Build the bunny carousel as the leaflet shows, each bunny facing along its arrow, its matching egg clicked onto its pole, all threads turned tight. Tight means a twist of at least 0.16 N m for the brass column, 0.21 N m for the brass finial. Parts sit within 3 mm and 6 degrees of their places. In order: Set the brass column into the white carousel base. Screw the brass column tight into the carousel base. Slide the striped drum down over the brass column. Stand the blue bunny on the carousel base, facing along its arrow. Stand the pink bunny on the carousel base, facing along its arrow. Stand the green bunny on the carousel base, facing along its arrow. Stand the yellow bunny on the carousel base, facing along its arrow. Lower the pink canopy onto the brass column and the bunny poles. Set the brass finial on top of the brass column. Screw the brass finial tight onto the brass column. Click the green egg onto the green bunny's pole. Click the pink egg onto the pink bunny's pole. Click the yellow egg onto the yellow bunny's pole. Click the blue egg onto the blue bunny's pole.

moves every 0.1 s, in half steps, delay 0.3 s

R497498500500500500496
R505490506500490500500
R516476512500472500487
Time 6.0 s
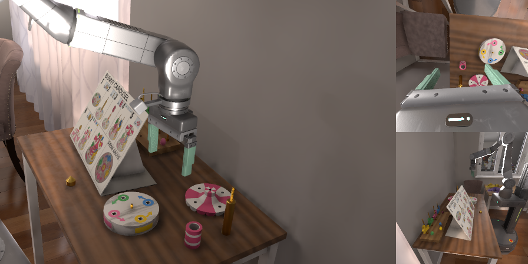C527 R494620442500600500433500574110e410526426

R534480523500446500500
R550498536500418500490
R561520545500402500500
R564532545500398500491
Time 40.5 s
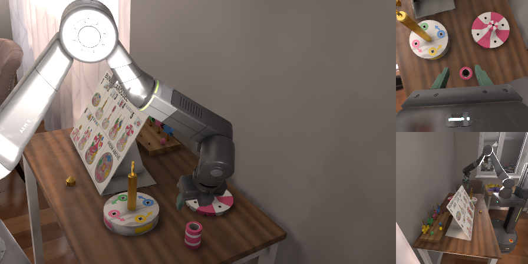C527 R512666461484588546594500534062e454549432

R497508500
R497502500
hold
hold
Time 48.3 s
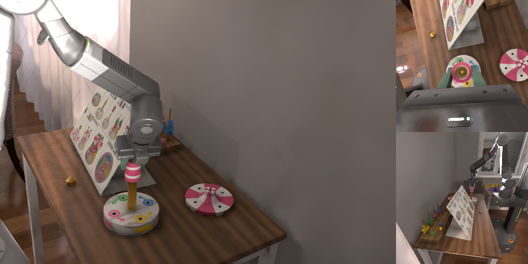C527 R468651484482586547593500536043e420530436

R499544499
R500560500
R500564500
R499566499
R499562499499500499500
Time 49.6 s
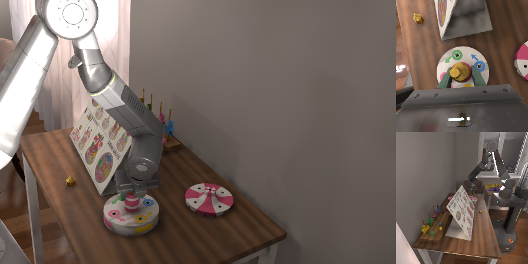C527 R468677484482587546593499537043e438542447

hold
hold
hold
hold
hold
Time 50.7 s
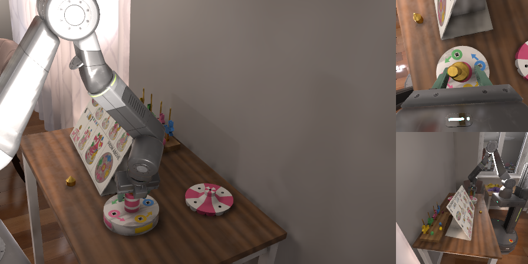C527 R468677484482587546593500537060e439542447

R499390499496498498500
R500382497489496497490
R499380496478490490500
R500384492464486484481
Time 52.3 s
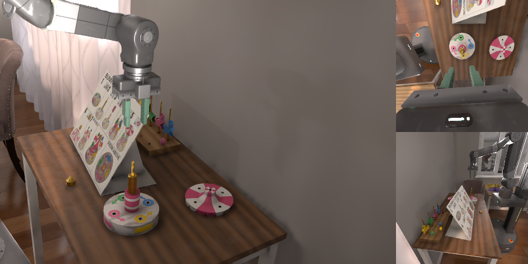C527 R470617481500600500584500554036e399524431

B500508498
B500521495
B499536491
B499548488
B499556486
B499559485
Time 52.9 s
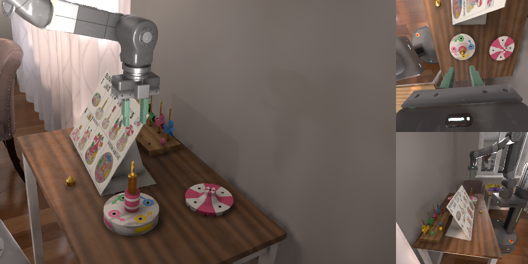C527 R468617482500600500585500553036e397524434

B499558485
B499553487
B499545489
B500533492
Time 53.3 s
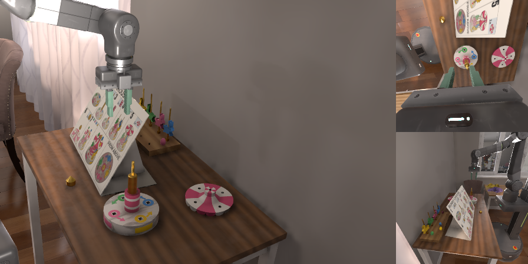C527 R455617496500600500587500550036e383524449

B500519495
B501508498
B505510497
B512521495
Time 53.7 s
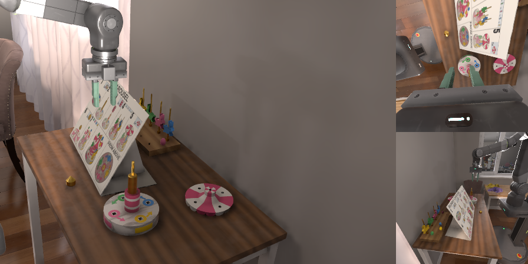C527 R444617508500600499588500547036e371524464

B519535492
B524545490
B527551488
B528554487
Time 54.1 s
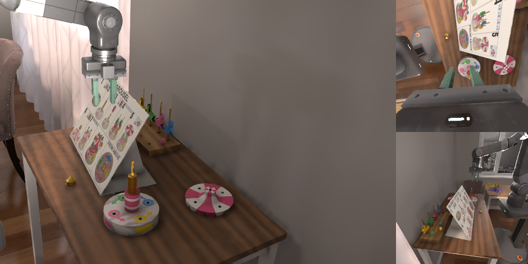C527 R444617511500600500589500546036e369524469

B528553487
B526549488
B523542490
B518533492
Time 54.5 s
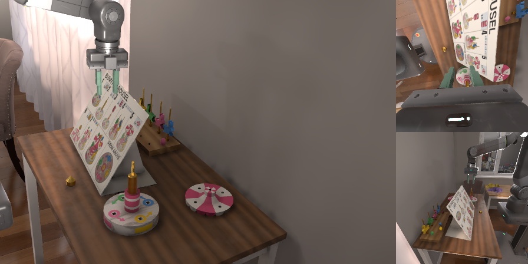C527 R442617532500600500590500543036e366524492

B512522494
B505510497
hold
hold
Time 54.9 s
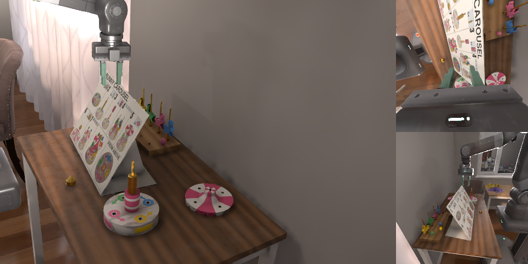C527 R441617551500600499592500540036e365524512

hold
hold
hold
hold
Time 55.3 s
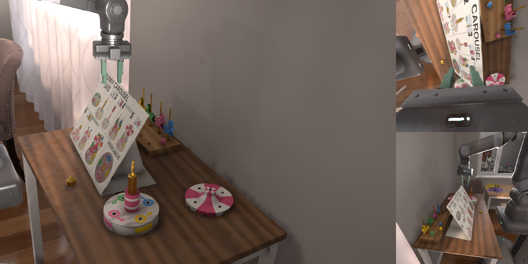C527 R441617552500600500592500539036e364524515

hold
R512484510500486500500
R530474527500468500500
R553492548500444500500
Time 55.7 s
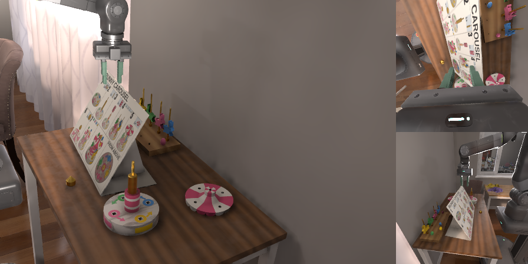C527 R442617552500600500592500539036e364524515

R571518565500422500500
R582538574500412500500
R583546575500410500500
R582550574501410498500
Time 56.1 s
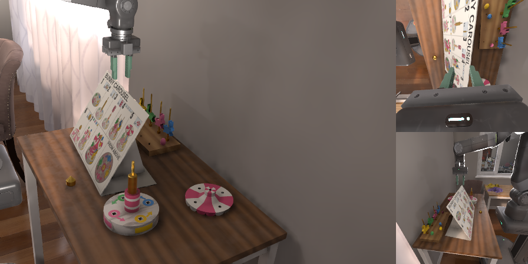C527 R450615560500600500575500566036e370526519

R580552573501410498500
R579556571501410498500
R577560570500414500500
R570562562501422498500
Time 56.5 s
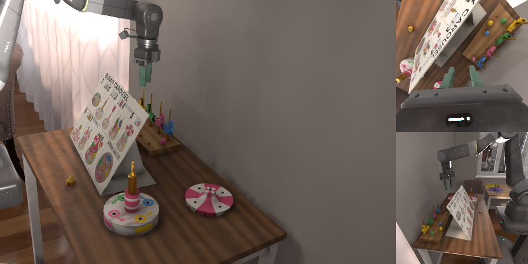C527 R468625576500600500518500598036e388535534

R560564553501434498500
R539560534501456498500
R519556518501478498500
R506538505501492498500
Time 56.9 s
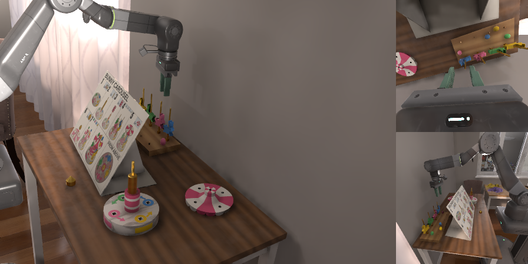C527 R484639591500600500458500591036e404551548

R500522500
R498508499
R498502499500500500500
hold
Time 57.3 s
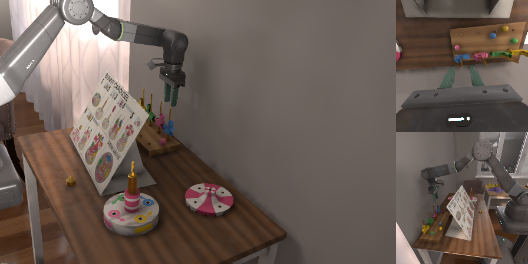C527 R489649595500600500445500583036e411560553

hold
hold
hold
R498498496
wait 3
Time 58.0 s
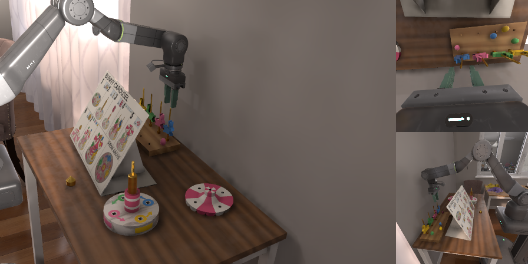C527 R489650595500600500445500583036e411560553

R497518500
R496538502
R496552502
R497550500
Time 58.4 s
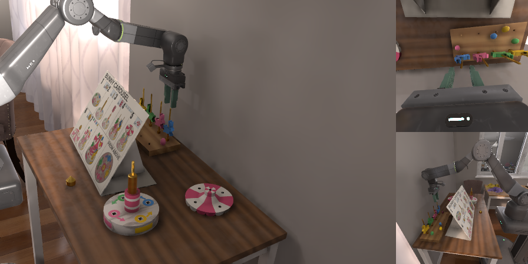C527 R489650594500600500445500583036e411560553

R497538497
R497522497
R498510499
hold
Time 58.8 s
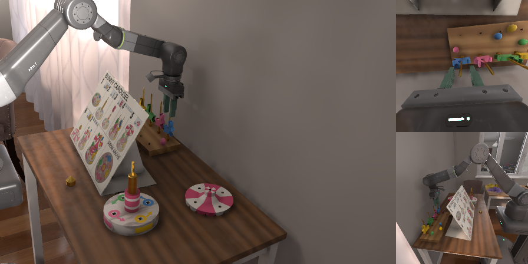C527 R488661595500600500445500583036e413563555

hold
hold
R500498497502500501464
hold
R498498499
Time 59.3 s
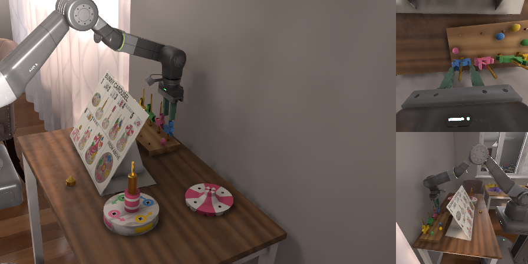C527 R488663595500600500445500583036e414564556

hold
hold
hold
hold
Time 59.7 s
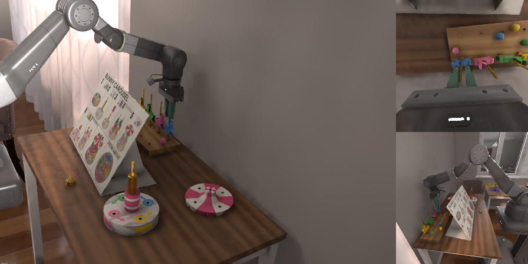C527 R488663595500600500445499583006e414564556

hold
R498474499
R498446496500502500500
R503420484501512498500
R508412468500524500500
R514420439500548500500
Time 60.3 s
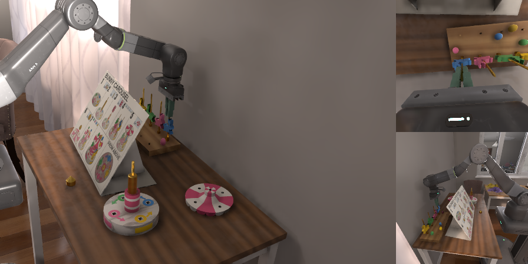C527 R488660595500600500445499583005e414564555

R519438413500572500500
R524460394499586502500
R527480388499592502500
R525494386500596500500
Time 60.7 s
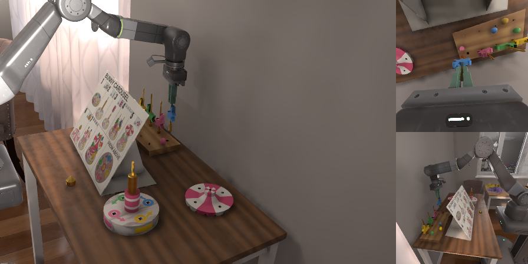C527 R490643585500600501469499595005e411556549

R522498384500596500500
R513500382499598502500
R505502383499600502500
R494500384498600499500
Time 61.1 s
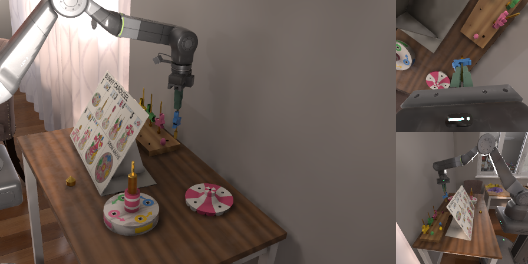C527 R496639561500600501537499593005e412551537

R484500384498600499500
R474500386500598500500
R467500388500598500500
R460502390500598500500
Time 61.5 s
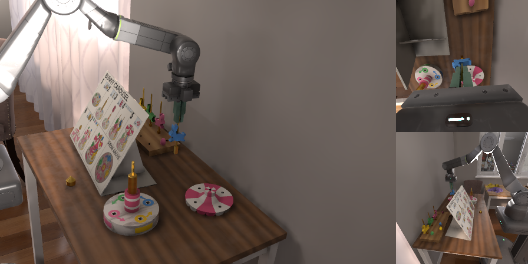C527 R497640536500600501590500543005e412547525

R453504393500596500500
R454510395499592502500
R456516402499586502500
R465530423500570500500
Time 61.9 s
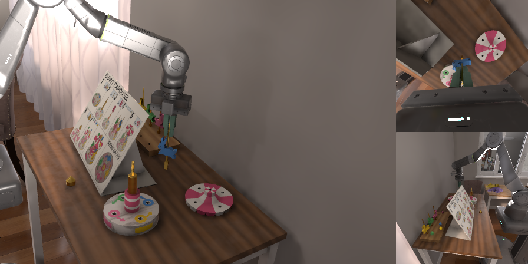C527 R490641512500600502596500471005e407541514

R473540445498550499500
R486540470497528500500
R495536491
R497528500
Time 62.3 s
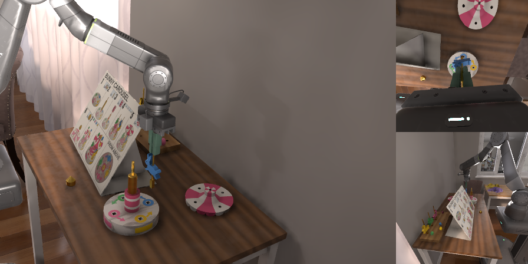C527 R482646492501600502564501423005e404538505

R496516502
R496506502
hold
hold
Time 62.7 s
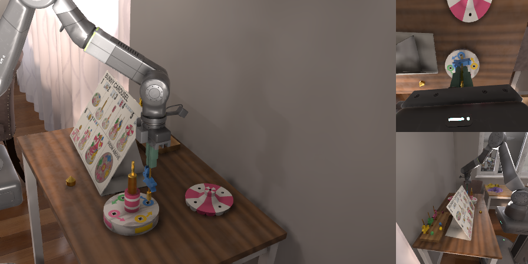C527 R481654490500600500558500418005e407540504

hold
hold
hold
R496498502
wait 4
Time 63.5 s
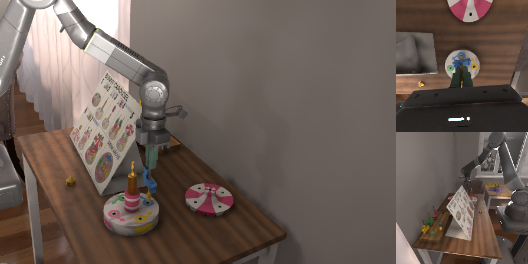C527 R481654490501600500558500419005e407540504

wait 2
R497498503500502500500
R499502504
R497506503
R496510502
R496512502
R497510503
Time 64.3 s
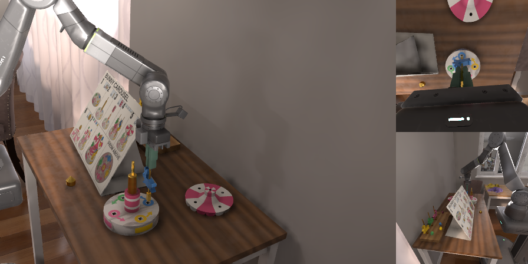C527 R481655491500600501557500418005e407540504

R497504500
R497500500501502498500
R497498500
hold
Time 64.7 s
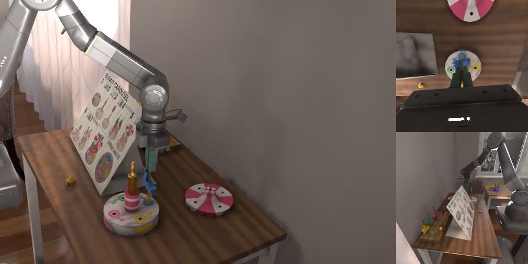C527 R481657491500600500557500418005e409541504

R499498502
R499510502
R497522500
R497522500
R497514500
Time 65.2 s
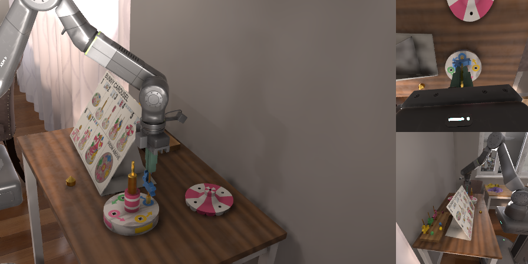C527 R481658491500600501557500418005e409541504

hold
R497500500
hold
hold
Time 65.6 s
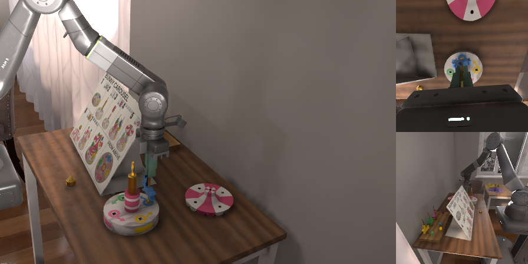C527 R481662491501600501557500418005e411543504

R497498500499498502520
hold
R497498500500500500500
hold
hold
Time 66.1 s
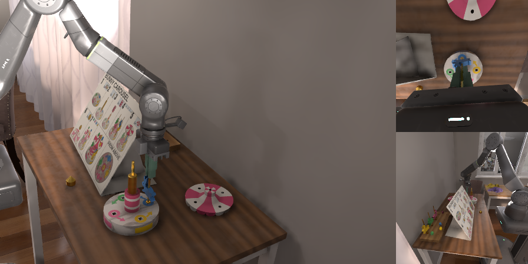C527 R481662491500600501557500418005e411543504

hold
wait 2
R499474502
R499448502
R496430502
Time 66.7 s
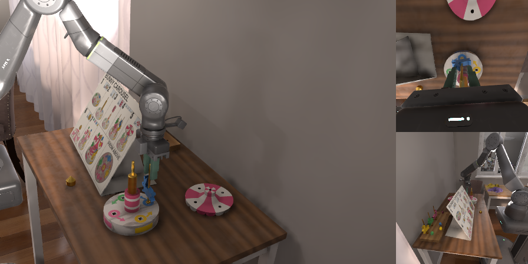C527 R481662491500600501557501418025e411543504

R502428507498494499500
R526434529498472499500
R546444555500448500503
R554466580502428501500
